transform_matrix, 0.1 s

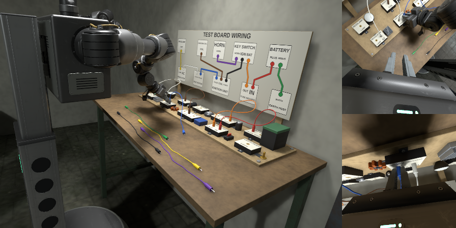R 600 91 55, 75 -6 -66, 8 100 0, 11. L 466 349 276, 26 -46 -85, -87 -50 1, 20. Base. Camera -176 -923 415, 59 74 -33, 80 -60 6
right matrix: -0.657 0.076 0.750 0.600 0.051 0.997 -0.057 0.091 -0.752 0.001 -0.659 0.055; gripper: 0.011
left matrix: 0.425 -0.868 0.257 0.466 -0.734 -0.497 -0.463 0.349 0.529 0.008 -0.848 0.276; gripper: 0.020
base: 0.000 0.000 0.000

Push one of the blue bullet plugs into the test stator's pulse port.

right matrix: -0.677 0.076 0.732 0.600 0.054 0.997 -0.053 0.091 -0.734 0.003 -0.679 0.052; gripper: 0.000
left matrix: 0.427 -0.868 0.254 0.468 -0.734 -0.497 -0.463 0.350 0.528 0.011 -0.849 0.275
